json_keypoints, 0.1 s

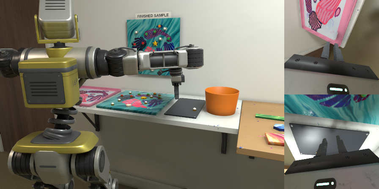R 382 -475 61, 1 -6 -100, 100 1 1, 30. L 444 282 131, 54 -20 -82, -77 28 -57, 14. Base. Camera -869 -394 416, 96 8 -27, 8 -100 -2
{"right": {"points": [380.4, -467.6, 180.7, 356.4, -475.3, 60.7, 406.7, -474.5, 61.1]}, "left": {"points": [379.8, 305.3, 229.6, 431.3, 286.3, 121.6, 457.7, 276.8, 141.2]}, "base": [0.0, 0.0, 0.000]}

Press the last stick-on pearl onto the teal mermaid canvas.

{"right": {"points": [342.3, -508.6, 179.2, 317.2, -513.2, 59.3, 367.6, -512.4, 59.3]}, "left": {"points": [379.9, 305.3, 229.5, 431.4, 286.4, 121.4, 457.8, 277.0, 141.0]}}
